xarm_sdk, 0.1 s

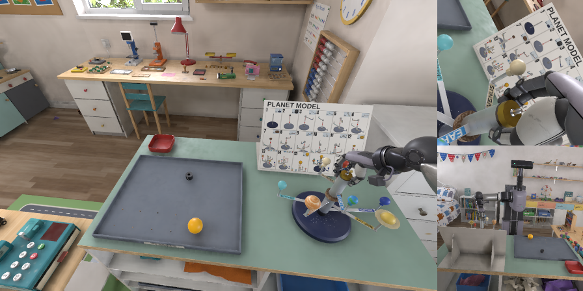R 436 -417 1013, 0 0 -100, 99 13 0, 25, tips 10 20 104, 21 57 106, 5 58 105, -8 36 47. Base. Head -8 41. Camera 134 -14 1442, 75 -10 -65, -14 -99 0
arm.set_servo_cartesian([435.9, -417.4, 1012.9, 180.0, 0.0, 97.6])
arm.set_gripper_position(268)
arm.move_thumb(9.6, 19.5, 104.3)
arm.move_index(21.3, 57.1, 106.0)
arm.move_middle(4.8, 58.1, 105.4)
arm.move_ring(-8.3, 35.6, 47.3)
base.move(0.0, 0.0, 0.0)
head.move(-8.0, 40.9)

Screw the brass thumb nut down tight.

arm.set_servo_cartesian([435.5, -417.3, 1012.9, 180.0, 0.0, 97.5])
arm.set_gripper_position(334)
arm.move_thumb(10.6, 15.5, 104.3)
arm.move_index(20.3, 62.0, 106.1)
arm.move_middle(4.8, 62.6, 105.5)
arm.move_ring(-8.3, 35.2, 48.3)
